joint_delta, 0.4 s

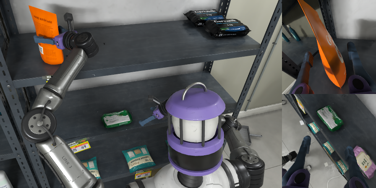R joints 68 27 -53 116 -122 87 32, 502 -37 127, 49 43 -76, 66 -75 0, 100. L joints 135 30 -105 71 -135 82 68, 657 351 530, 79 60 -12, 60 -80 0, 100. Torso joints 267. Camera -294 299 975, 73 -27 -63, -30 -95 5

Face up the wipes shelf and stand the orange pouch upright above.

R500500500500500500500501 L542505525632523620548500
